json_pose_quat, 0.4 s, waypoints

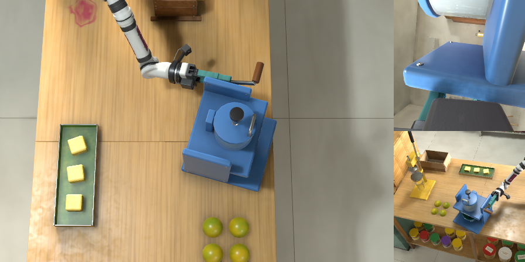R -23 687 198, -50 85 18, -9 15 -98, 29. Camera 487 1089 1954, -19 -20 -96, -71 71 -1
{"arm": {"position": [-0.023, 0.687, 0.198], "rotation": [0.740, -0.619, -0.170, 0.202], "gripper": 0.029}}

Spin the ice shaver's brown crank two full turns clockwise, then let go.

{"arm": {"rotation": [0.740, -0.618, -0.171, 0.202], "gripper": 0.000}}
